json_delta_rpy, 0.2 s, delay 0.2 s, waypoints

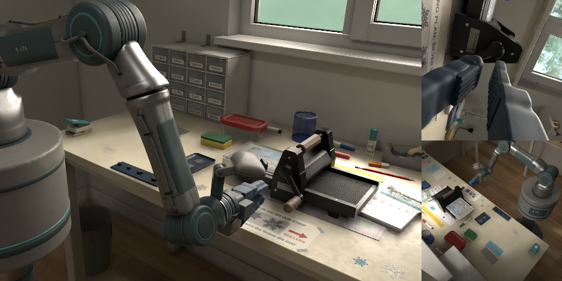R -17 -653 103, 83 -55 -9, 8 -5 100, 12. Base. Camera -864 -587 558, 93 5 -38, 7 -100 4

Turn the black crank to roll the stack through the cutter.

{"arm": {"position": {"x": -0.9, "y": -8.4, "z": 2.3}, "rotation": {"roll": 0.0, "pitch": 0.2, "yaw": 0.1}, "grip": 0.20}, "base": {"forward": 0.3, "left": 0.5, "turn_left": 0.0}}
